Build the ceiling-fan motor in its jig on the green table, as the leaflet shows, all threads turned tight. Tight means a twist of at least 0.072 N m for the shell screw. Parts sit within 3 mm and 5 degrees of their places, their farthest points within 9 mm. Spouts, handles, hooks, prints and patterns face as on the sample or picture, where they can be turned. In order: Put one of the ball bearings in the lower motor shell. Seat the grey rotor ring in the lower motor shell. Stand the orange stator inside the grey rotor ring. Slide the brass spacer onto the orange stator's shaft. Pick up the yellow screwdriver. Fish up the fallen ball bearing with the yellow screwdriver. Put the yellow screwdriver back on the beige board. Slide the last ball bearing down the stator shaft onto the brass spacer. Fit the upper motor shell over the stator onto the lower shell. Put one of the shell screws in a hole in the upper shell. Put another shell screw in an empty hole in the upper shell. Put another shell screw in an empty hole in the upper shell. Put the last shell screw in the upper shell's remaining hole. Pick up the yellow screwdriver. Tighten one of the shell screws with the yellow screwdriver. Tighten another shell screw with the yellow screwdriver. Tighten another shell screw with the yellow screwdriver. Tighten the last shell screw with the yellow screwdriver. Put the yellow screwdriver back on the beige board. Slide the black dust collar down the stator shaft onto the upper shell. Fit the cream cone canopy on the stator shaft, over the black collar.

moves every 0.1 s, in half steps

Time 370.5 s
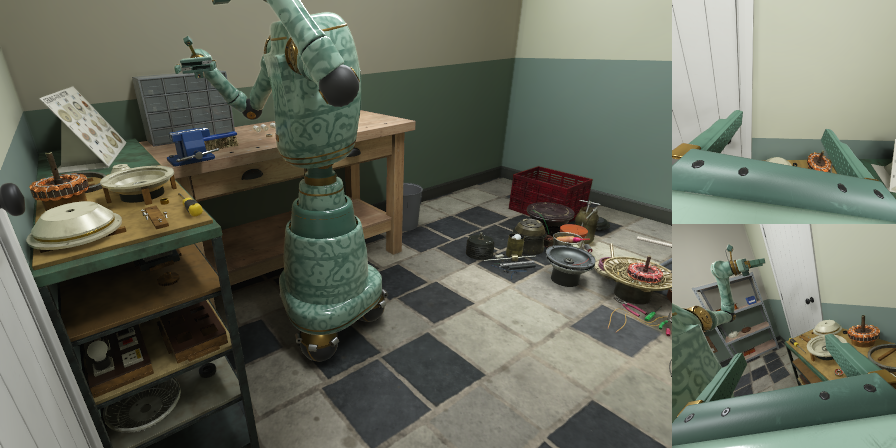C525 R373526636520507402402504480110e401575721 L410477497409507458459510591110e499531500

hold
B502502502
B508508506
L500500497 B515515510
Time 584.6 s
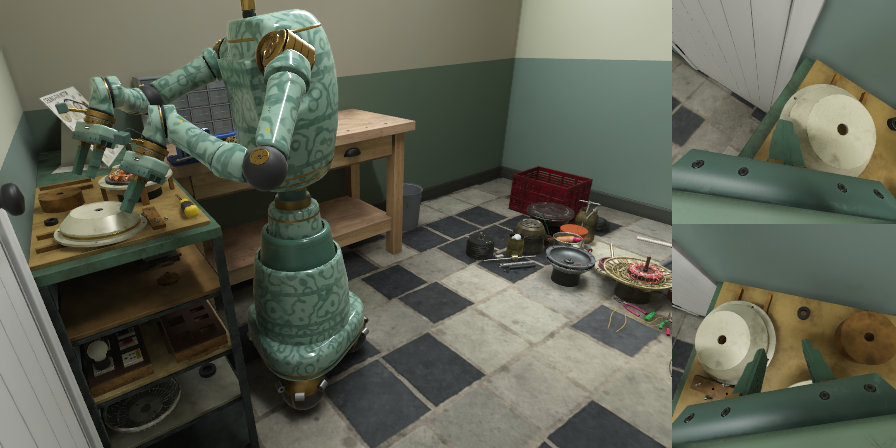C525 R337578500472585455413498550049e344545595 L377589464462579452420498560000e459565458

R473548436504500499500 L503526479498480501500
R479546452503500500500 L502516487498490501500
R486536469 L502508496
R494524484
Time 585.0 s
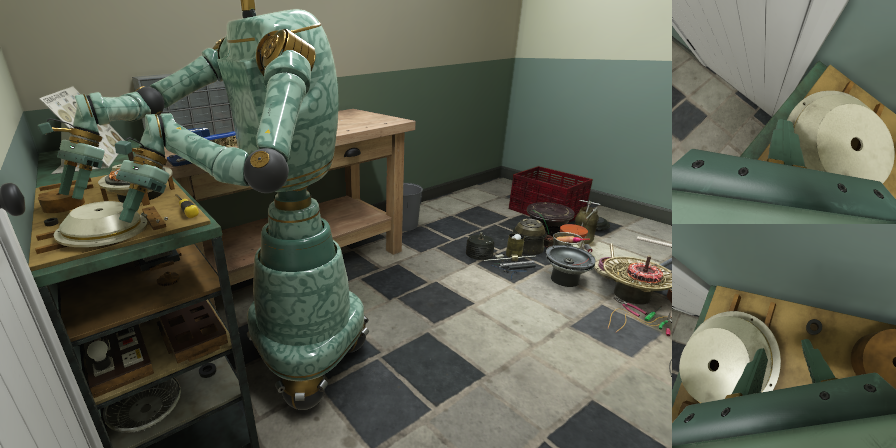C525 R332587488473586458413497550049e350546584 L377594461466578447414497552000e459567459

R498512494
hold
hold
R501500502500500500460 L500508500
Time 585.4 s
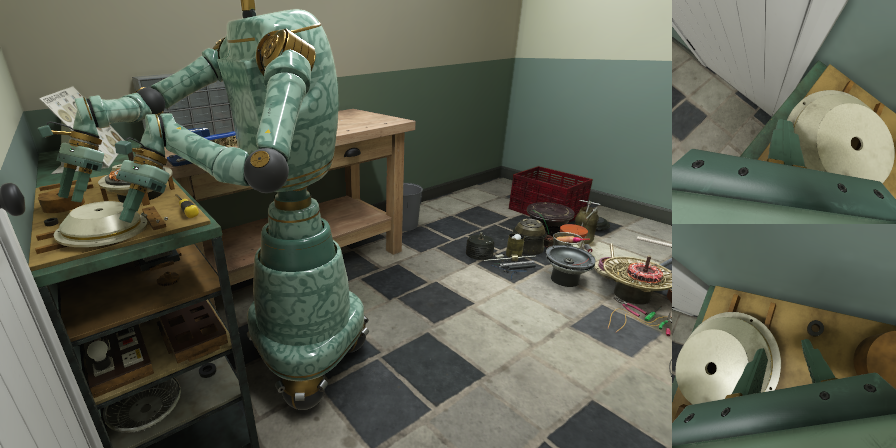C525 R332589487473586457413497550049e350546583 L377594461466578447414497552000e459567459

R500502500500500500460 L497516500
R502508499500500500463 L497524500
R506514498 L496526501
R507522496 L497522500
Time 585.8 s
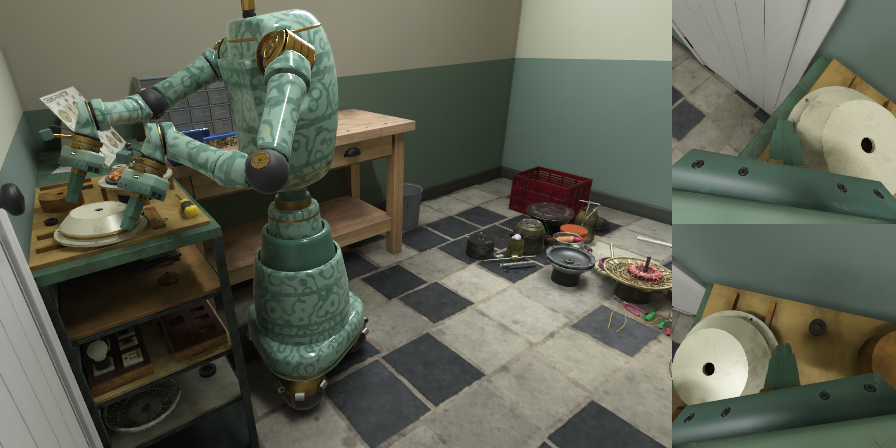C525 R333591487473586457413497550000e351547583 L376599461466578447414498552000e459568459

R508528493 L498516501
R505530496 L498510501
R503526497
R502518499
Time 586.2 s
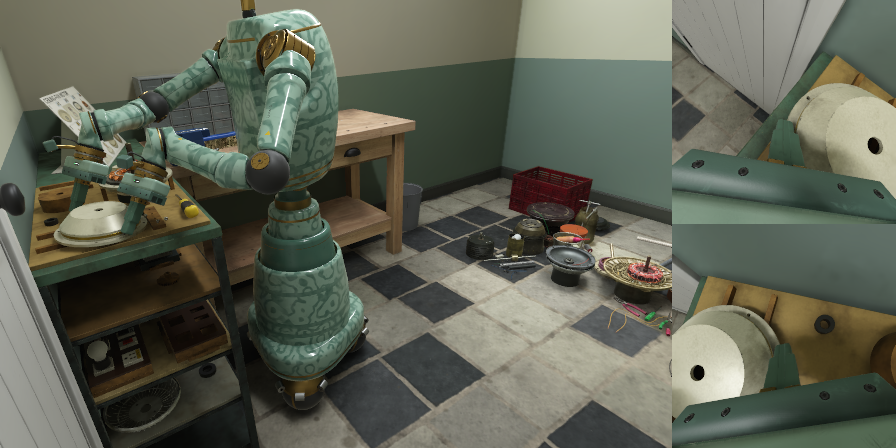C525 R333597486473586457413497550000e353549582 L376601461466578447415498552000e460568460

R502512499
R503506500
hold
hold
hold
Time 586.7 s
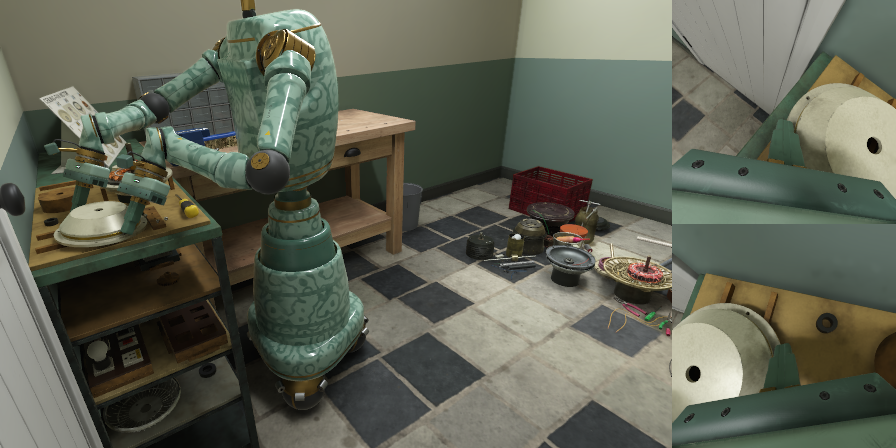C525 R334599486473586457413497550000e353550582 L376601461466578447415498552000e460568460

R502500499 L498498501
R506500498 L495498504500498500500
R509500495501500502500 L492498507
R510498494 L491498508
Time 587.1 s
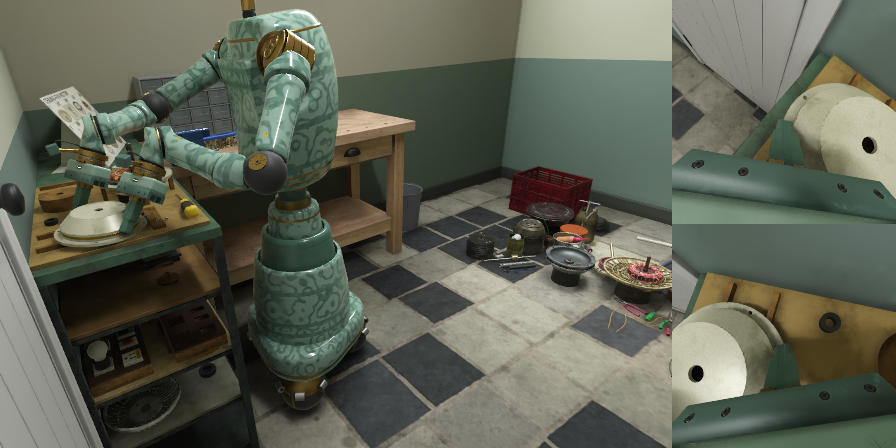C525 R335599485472586458413496550000e354550581 L375601462466578447414498551000e458569460

R513498494 L490498506
R513500494 L490498506
R515500492 L489498509
R518500490 L488498511
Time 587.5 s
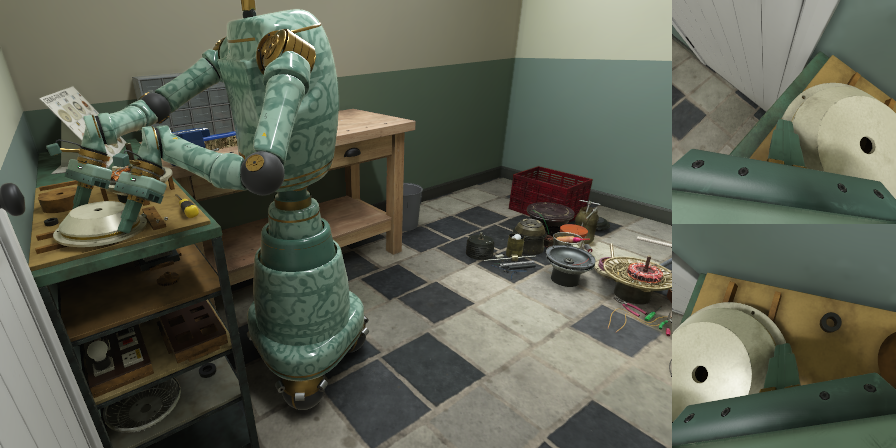C525 R335599484470586459414495551000e355550580 L374601462468578446414499551000e456569462

R519500491497498497500 L488500511503502503500
hold
L489500509
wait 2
L489498509
R521498490 L489496509
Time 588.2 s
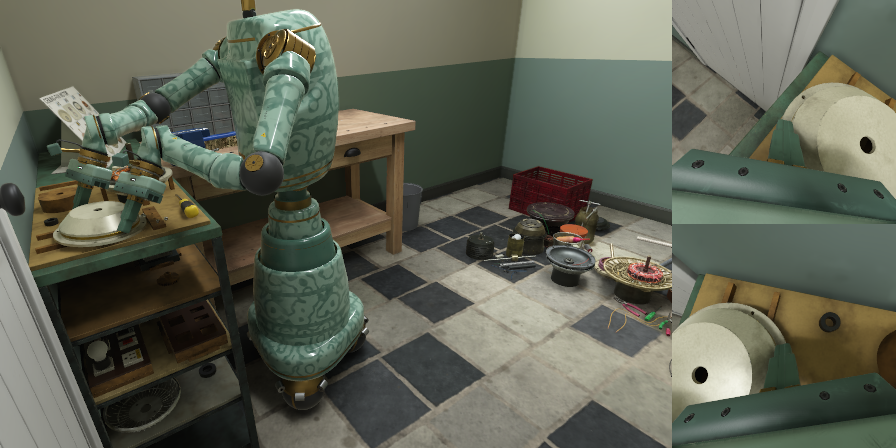C525 R335599485469586459415494552000e355550580 L374601462468578446414500551000e456569462

R521494490 L489494509
R521490490 L489490509
R521488490 L489486509
R521484490 L491482511
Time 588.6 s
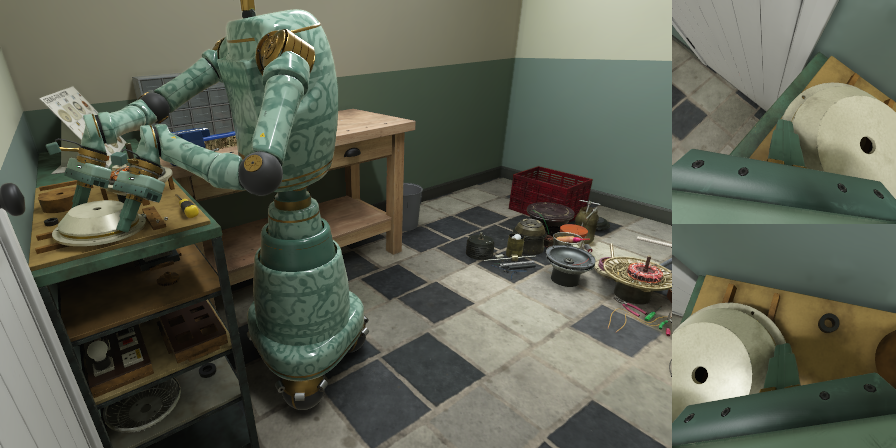C525 R335598484469586459415494552000e355549580 L373600462468578446414500551000e455569462

R522482492 L491482511
R522480492 L491480511
R520474493 L491472511
R522462494 L491462514
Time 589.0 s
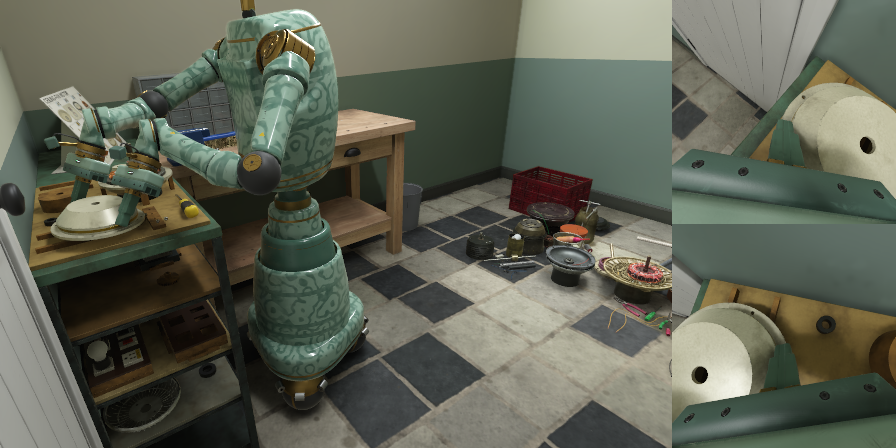C525 R335594485469586459415494552000e354548580 L373596462468578446414500551000e455569461

R523446502496500495500 L489446518504504505500
R522432510498502494500 L487430522503508503500
R523424523496506493500 L484424530503514503500e467496508
R524424537496512493500 L482422537503518503500
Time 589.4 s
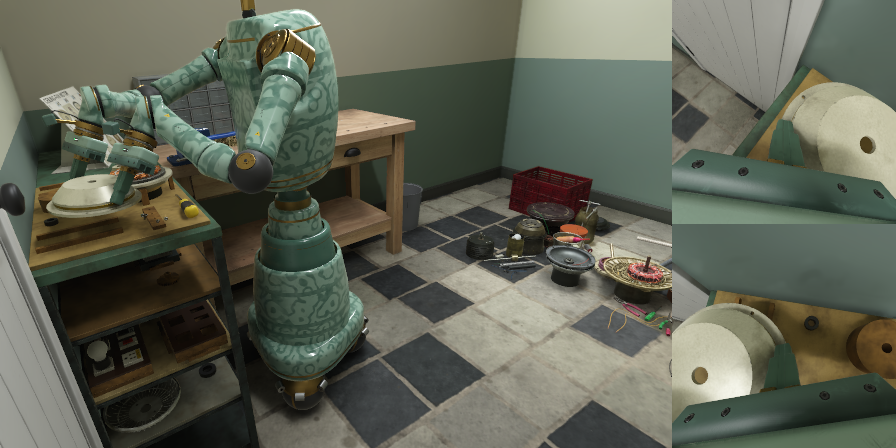C525 R335583489468586461417494556000e350544582 L372584465466579448416500555000e450568462

R527428549496514493500 L481424548503520503500e454484503
R526434557496514493500 L479428558504522502500e450460485
R524442564496514493500 L477438565504522502500e449438473
R524450567496514493500 L480446571504522502500e448426471
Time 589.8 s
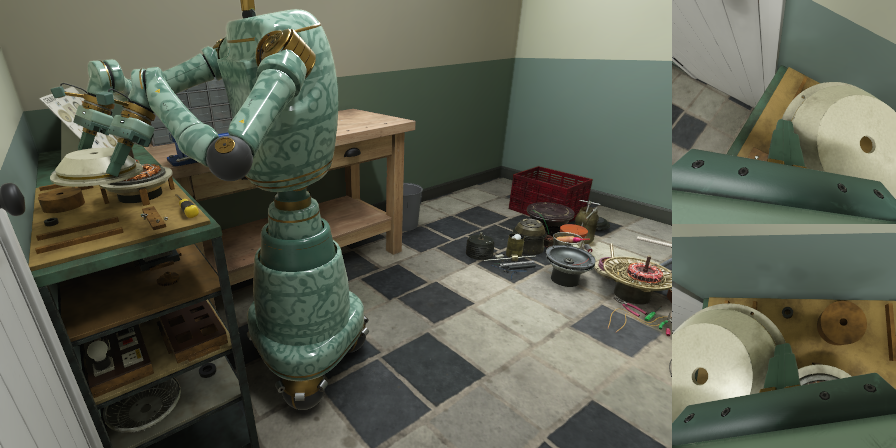C525 R336569503463587466426495567000e343540591 L369571474460579454425501566000e441559459

R526458573498514491500 L479456577504522502500e448426480
R526464575498514491500 L479462582504522502500e445430492
R525472577496514493500 L479468585506520500500e446438502
R525480577496514493500 L479476585506522500500e445446513
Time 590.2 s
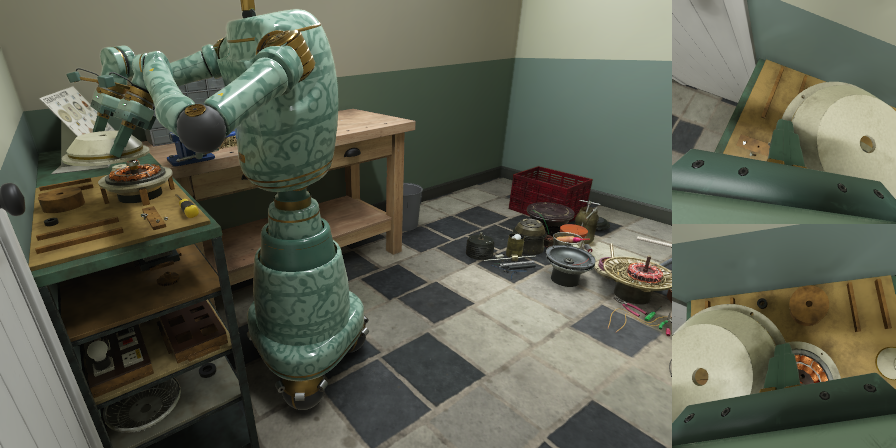C525 R337562524460588473438496578000e337535604 L365563489456580460436502577000e431543455

R526488575496514493500 L477484586506522500500e449456515
R526494575496516493500 L477490586506524500500e450464522
R526502575496516493500 L477500586506524500500
R525510571496514493500 L479508585506522500500
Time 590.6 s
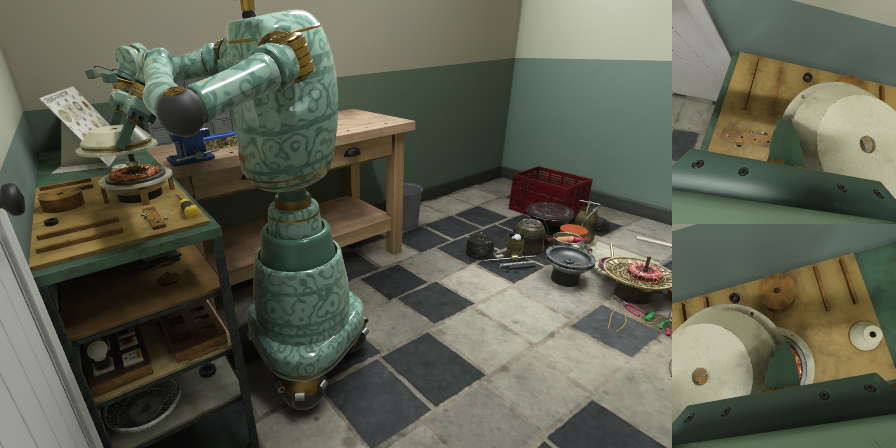C525 R338563543458589479450497586000e334530618 L361563504452581467448504585000e421535459

R523518560496510493500 L482518580507518502500
R520524547495506494500 L484522570507514502500
R518520527495502494500 L491518553505510503500
R516512510 L496512541
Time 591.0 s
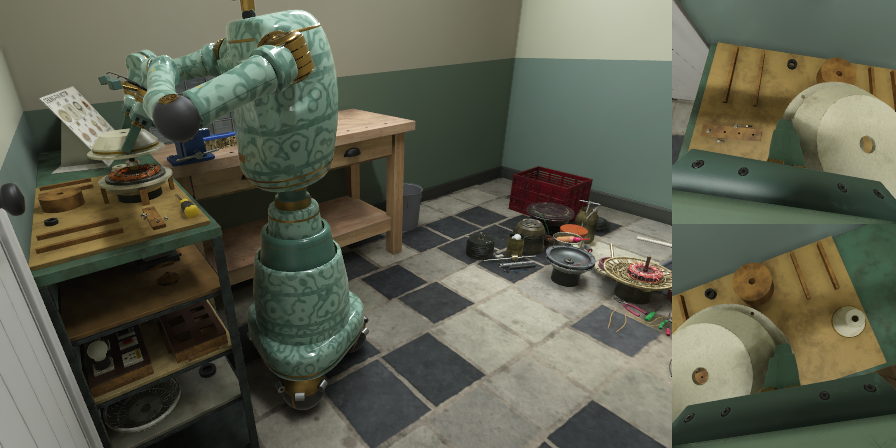C525 R339568554458589482455497590000e334532629 L359568514451582471454504589000e416539465

R516504497 L498504528
L497498521
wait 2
R516496488 L497496518
R518498487496496495500 L497500518
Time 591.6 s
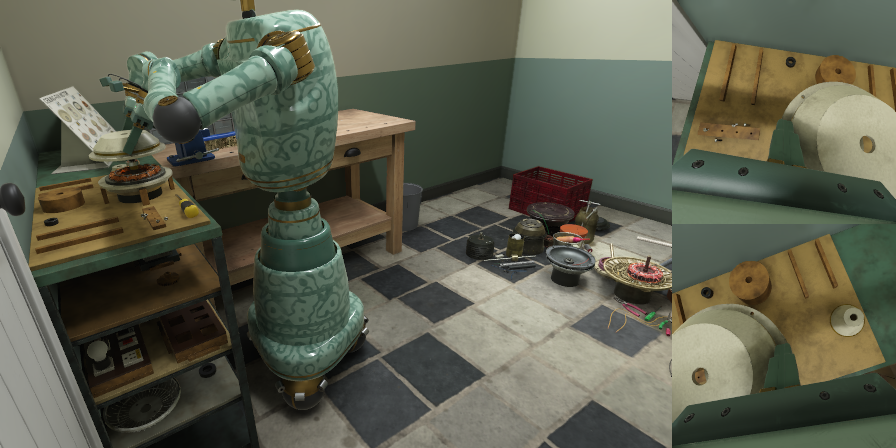C525 R339569555458589482456497590000e334532631 L359569514451582471454504589000e415540466

R519504489496498495500 L497504518505504503500
R519506489 L499508520507506505500
R519510489495498497500 L499512520
R519512489 L497512518
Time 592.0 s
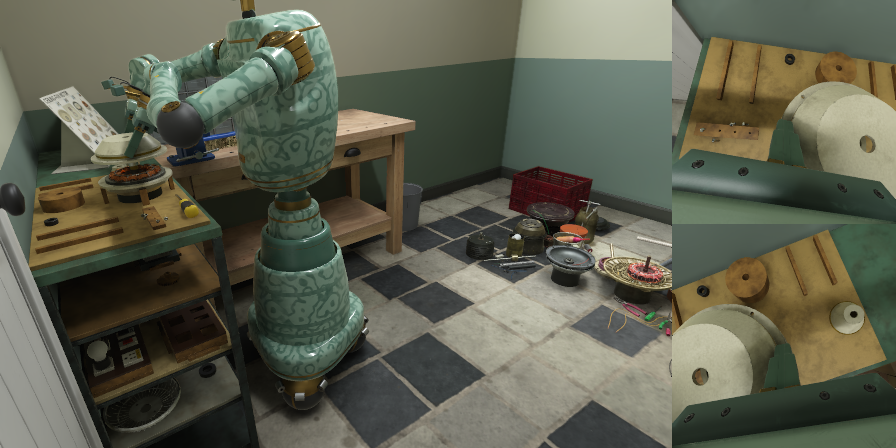C525 R340571555458589484457496590000e335533630 L359571515450582472456503590000e417543466

R516514488 L497514518505504503500
R515516487e509528498 L497516518e506530513
R515518487 L497520518
R515520487 L497522518
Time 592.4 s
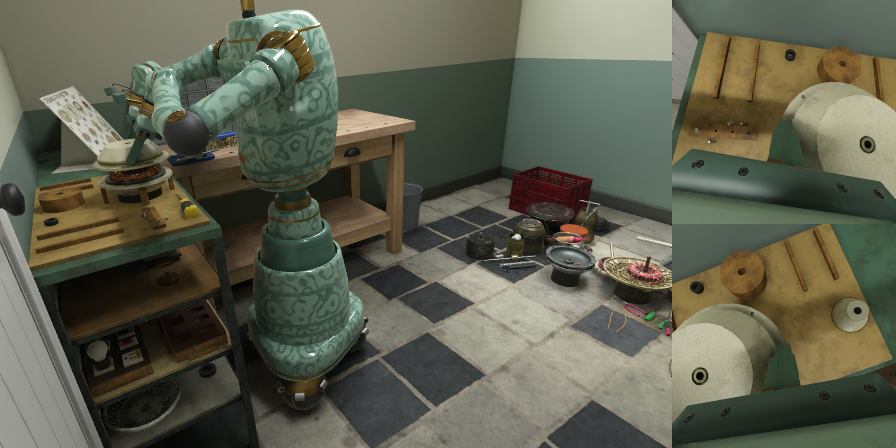C525 R340576555458589484457496590000e336538631 L359576515450582473456503590000e419548467

R515522487 L499522520
R515522487 L499522520
R515516487 L497516518
R515508487 L497508518
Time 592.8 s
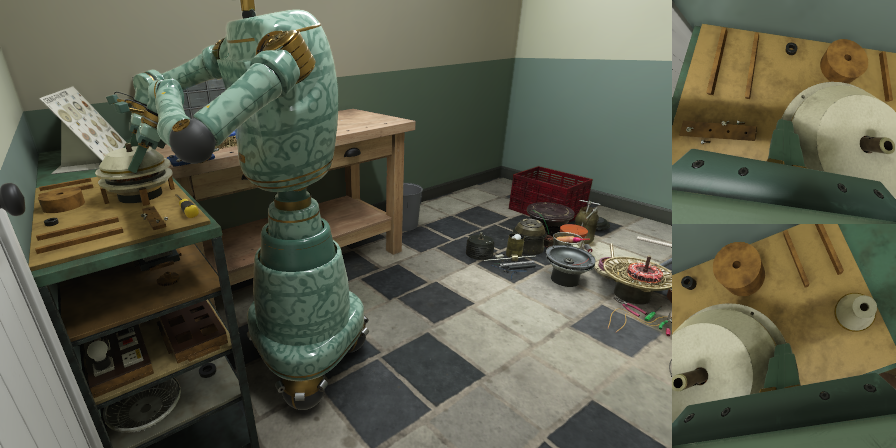C525 R340581556458589484457497590000e337542632 L359581515450582473456503590000e421552468

L499502517
hold
hold
R514496485 L497494518
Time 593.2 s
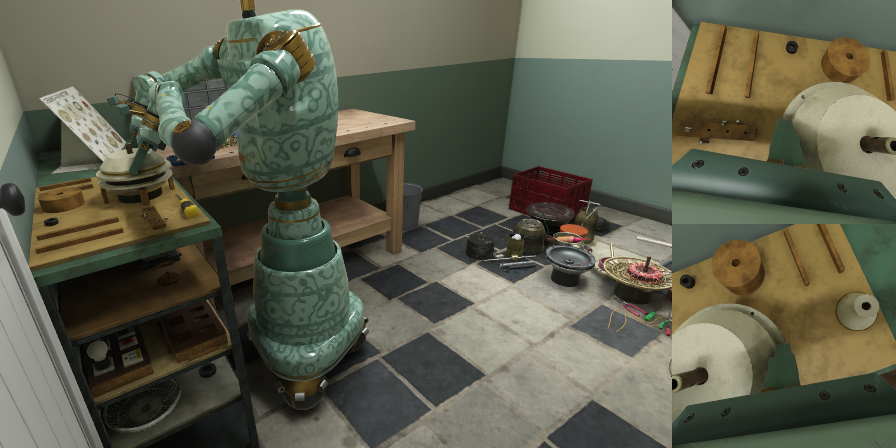C525 R340582555458589483457497590000e338542632 L360582515450582473456503590000e421553468

hold
R515494487
hold
R514494485 L497496518
R514498485 L497498518
R514500485 L497502518
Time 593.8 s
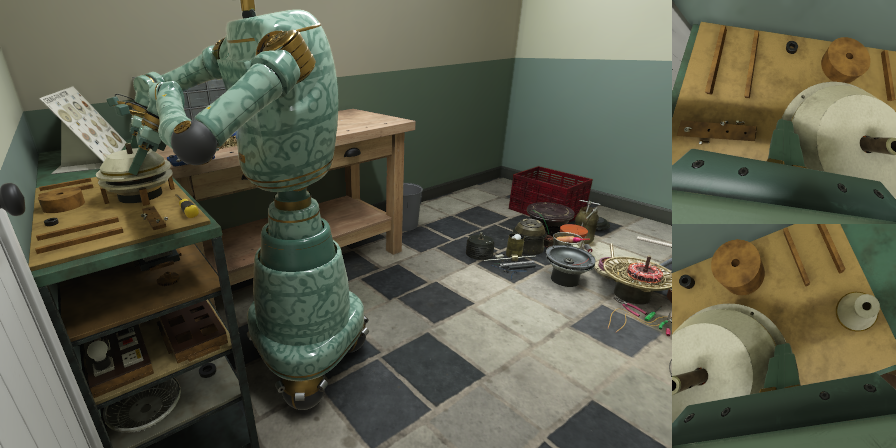C525 R340583555458589484457497590000e338543632 L359583515450582473456503590000e421553468

R514502485495494497500 L497504518
R515504487 L497506518
R515508487 L497508518505502503500
R515510487495496497500 L497510518
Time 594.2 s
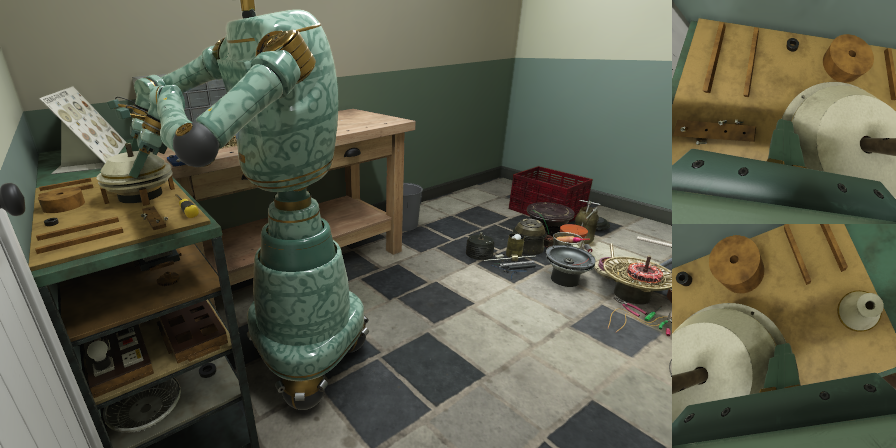C525 R340585555458589483457496590000e338544632 L359585515450582472456503590000e422554468

R515512487 L497512518
R515518487 L497518518
R514524485 L497524518507502502500
R514524485 L497526518
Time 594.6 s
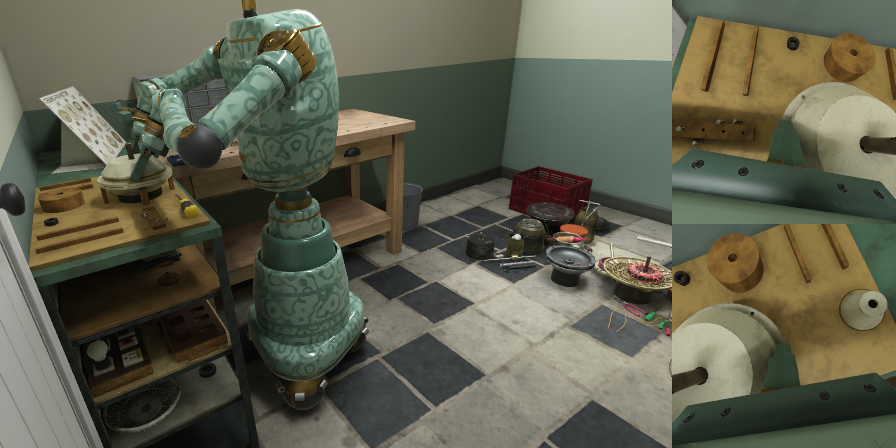C525 R340586555457589483457497590000e339546633 L360586515449581472456503590000e423556468

R514524485 L497524518
hold
hold
R507516496 L501516507
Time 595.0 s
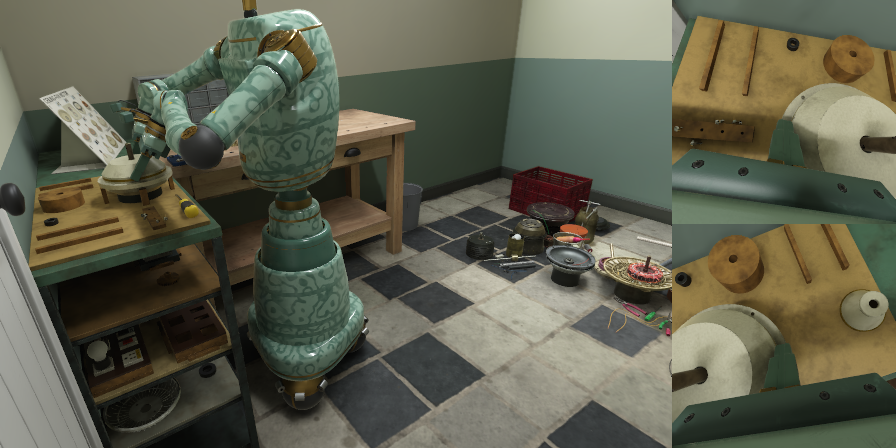C525 R340587555456588482457497590000e339546633 L360587515447580472455502590000e423556468

R501506507 L506506498
R495496515 L508494488
R489482523 L510482478
R495486515 L509486486
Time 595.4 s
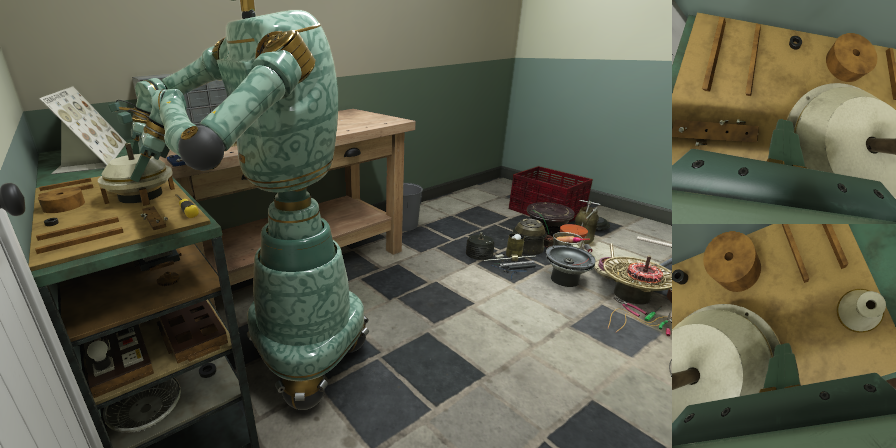C525 R339587558459589481455499589000e339545638 L361587513449582475457500590000e426555465

R498494507
hold
hold
R500494500 L504494499500500500518
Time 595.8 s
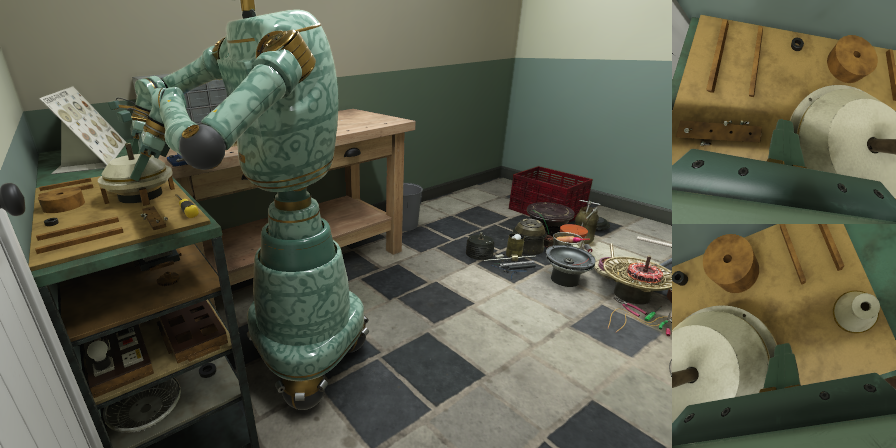C525 R338585559460589480455499589000e339544639 L361586512449582475457500590000e426554464

R497486503 L506490495500502500500
R486474512498494501500 L515490481500508494500
R476466521497488503500 L526494466501516489500
R469462535497480505500 L539502453503526482500
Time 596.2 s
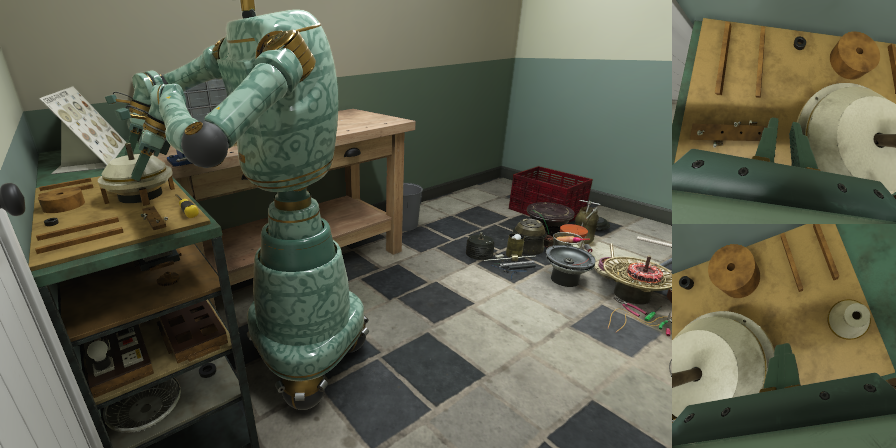C525 R335581561460589478451500587000e339541643 L365584507451584479462502593018e430552460

R466464546495472507500 L548514442503536476500
R465466557494470505500 L554524437503542473500e585488452
R469470565494468505500 L555528436502542472500e582486460
R476472569492466507500 L555530436502544472500e574482470
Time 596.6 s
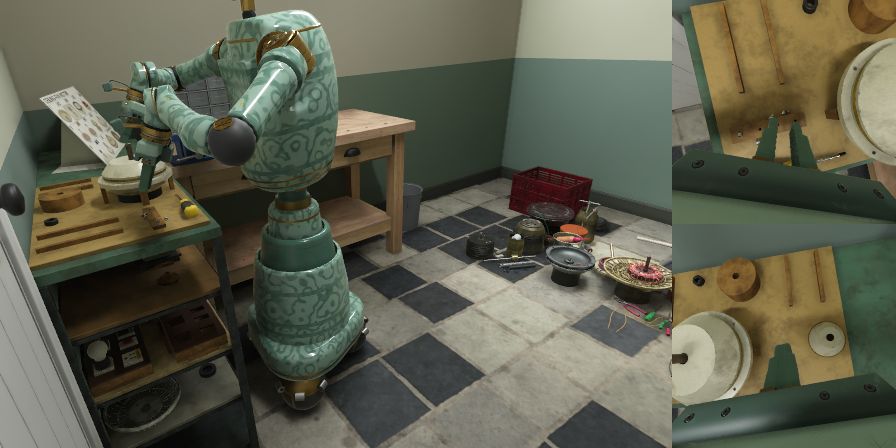C525 R328573573462586465433501575000e347534664 L376589494464593493491504600018e448548449

R483476568492468507500 L552530438502542472500
R489480563495474507500 L546532444502536475500
R495488552497480505500 L539530453501528480500
R499494538497486503500 L526524466501518489500
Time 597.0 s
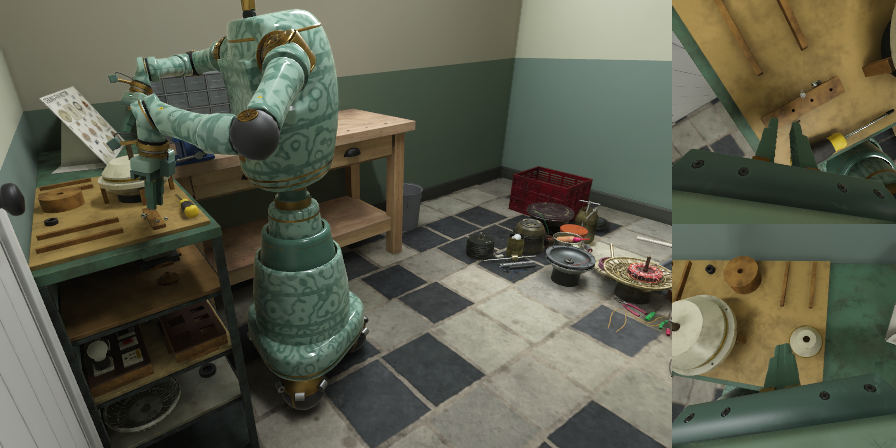C525 R325569587466582455420500560000e360522682 L386596482482598502519501598018e459545445

R501498523 L515514481500508494500
R502500511500498500500 L506506492
hold
hold
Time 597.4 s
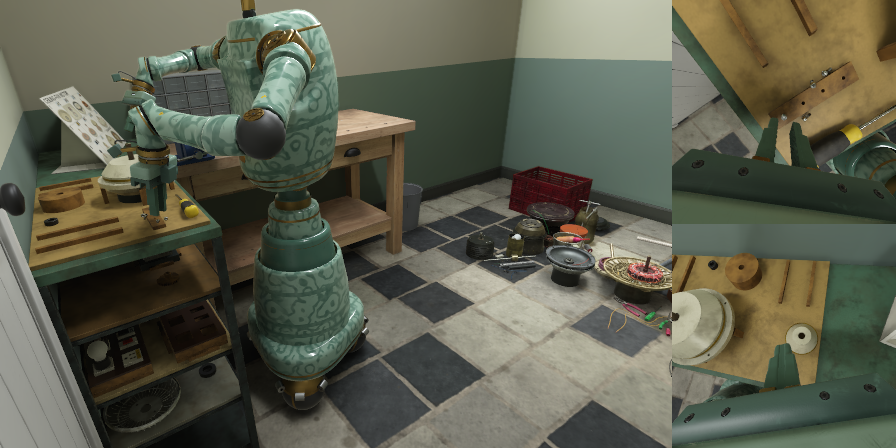C525 R325569590467582453418500557000e364519685 L388598479484599503523500597018e461545445

hold
L500500500500492500503
L498500501500482500500
L498500501500468500500
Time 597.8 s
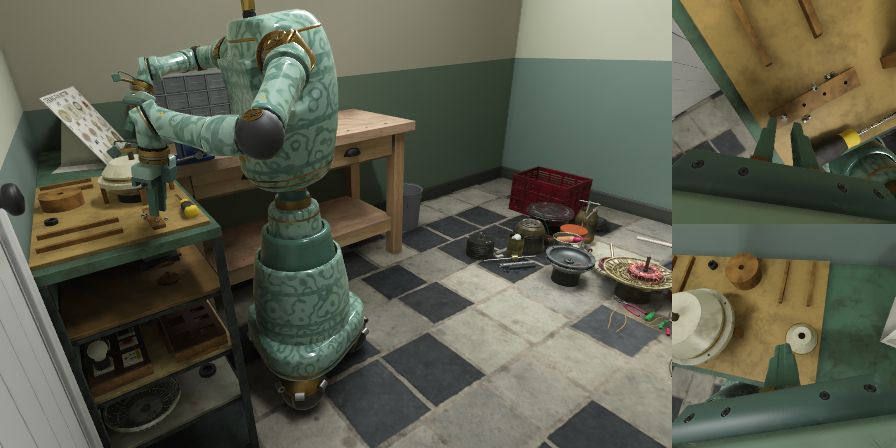C525 R325569590467582453418500558000e364519685 L388598480484599502513500599021e461545445

R500500500 L496498501500454500500
L496498501498444501500
L497498503498438501500
L497498503500436500500
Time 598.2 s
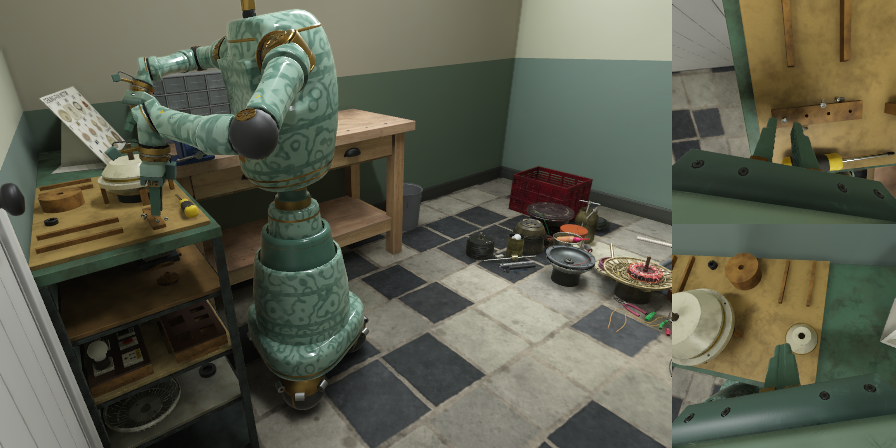C525 R325569590467582453418500558000e363519685 L387597480484599495476501597021e458545445

L498500501500436500500
L498500501500436500500
L497500503500436500500
L497498503500434500500
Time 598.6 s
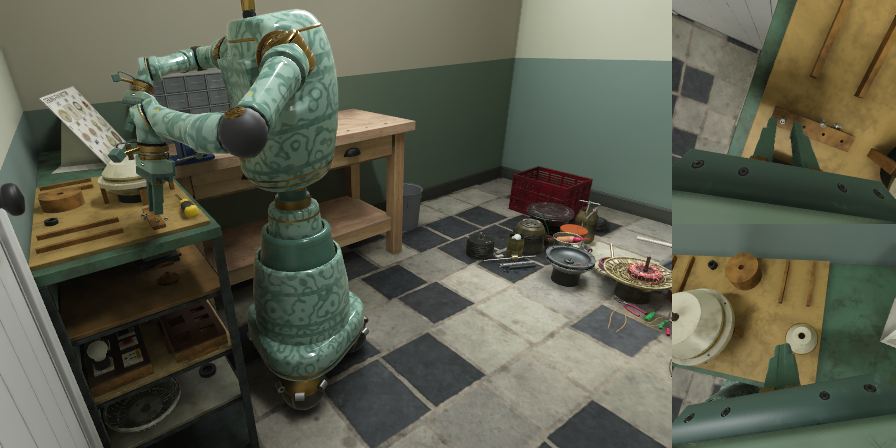C525 R325569590467582453418500558000e363519685 L386597480488598487429501571021e453544446

L500498503500434500500
L500498503500436500500
L497498503500436500500
L498500504499438498500
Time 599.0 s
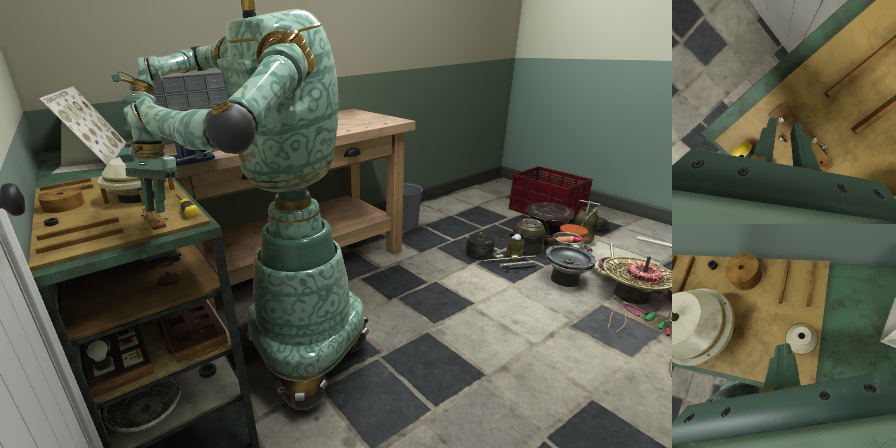C525 R325569590467582453418500558000e363519685 L386597480494598483406501535021e447542447

L500502503500440500500
L500508503500450500500
L500516503500464500500
L500522503500480500500
